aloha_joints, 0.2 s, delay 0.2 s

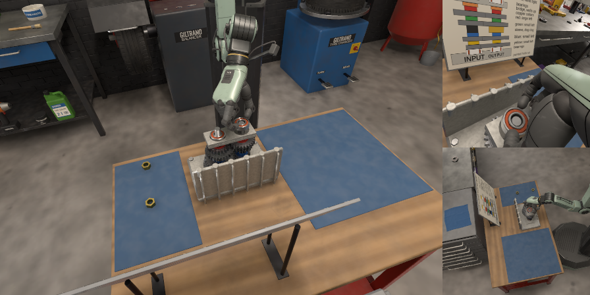R joints -22 -3 130 -16 -91 46, 515 141 190, 11 25 -96, 91 -41 -1, 24, tips 22 26 129, 23 85 131, 8 54 76, -14 51 68. Torso joints 707. Base. Camera 1082 241 666, -68 -20 -70, -23 97 -6
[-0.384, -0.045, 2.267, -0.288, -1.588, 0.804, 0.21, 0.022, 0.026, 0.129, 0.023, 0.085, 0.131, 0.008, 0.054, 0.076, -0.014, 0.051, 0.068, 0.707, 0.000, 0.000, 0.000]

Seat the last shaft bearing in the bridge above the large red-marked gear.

[-0.384, -0.066, 2.236, -0.288, -1.537, 0.821, 0.08, 0.023, 0.041, 0.124, 0.025, 0.071, 0.125, 0.008, 0.054, 0.076, -0.014, 0.052, 0.068, 0.707, 0.000, 0.000, 0.000]
